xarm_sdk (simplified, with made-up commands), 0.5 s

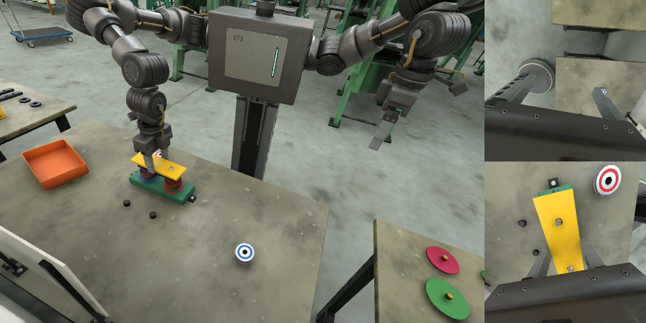R 520 -179 111, -1 0 -100, -99 11 1, 55. L 441 390 338, 0 0 -100, 96 -28 0, 110. Base. Camera 984 183 612, -74 -15 -65, -28 95 10
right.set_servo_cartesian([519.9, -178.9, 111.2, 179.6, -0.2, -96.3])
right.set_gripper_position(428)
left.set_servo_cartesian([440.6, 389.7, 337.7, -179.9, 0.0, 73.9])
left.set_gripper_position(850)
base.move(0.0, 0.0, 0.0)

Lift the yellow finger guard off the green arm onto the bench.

right.set_servo_cartesian([539.1, -187.7, 140.2, 179.6, -0.2, -96.4])
right.set_gripper_position(353)
left.set_servo_cartesian([440.5, 389.8, 337.7, -179.9, 0.0, 73.9])
base.move(-0.2, 0.0, 0.0)
